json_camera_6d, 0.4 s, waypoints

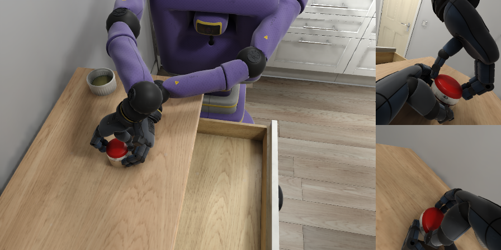R -186 55 764, 1 61 80, -100 -7 7, 54, tips 16 3 106, 26 73 107, 7 73 107. L -175 74 796, -76 65 3, -52 -64 56, 56, tips 17 -2 106, 26 -74 106, 7 -74 106. Camera 1575, -2 -61 -79
{"right": {"position": [-0.186, 0.055, 0.764], "rotation": [-0.093, 0.793, -0.602, -0.996, -0.065, 0.067], "gripper": 0.054, "thumb": [0.016, 0.003, 0.106], "index": [0.026, 0.073, 0.107], "middle": [0.007, 0.073, 0.107]}, "left": {"position": [-0.175, 0.074, 0.796], "rotation": [-0.384, -0.408, -0.828, -0.525, -0.642, 0.559], "gripper": 0.056, "thumb": [0.017, -0.002, 0.106], "index": [0.026, -0.074, 0.106], "middle": [0.007, -0.074, 0.106]}}

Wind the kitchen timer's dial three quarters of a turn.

{"right": {"position": [-0.185, 0.055, 0.764], "rotation": [-0.081, 0.794, -0.603, -0.997, -0.054, 0.063], "gripper": 0.074, "thumb": [0.016, -0.007, 0.106], "index": [0.026, 0.087, 0.107], "middle": [0.007, 0.088, 0.107]}, "left": {"position": [-0.176, 0.073, 0.797], "rotation": [-0.385, -0.410, -0.827, -0.523, -0.641, 0.561], "gripper": 0.077, "thumb": [0.017, 0.009, 0.105], "index": [0.026, -0.088, 0.107], "middle": [0.007, -0.088, 0.107]}}
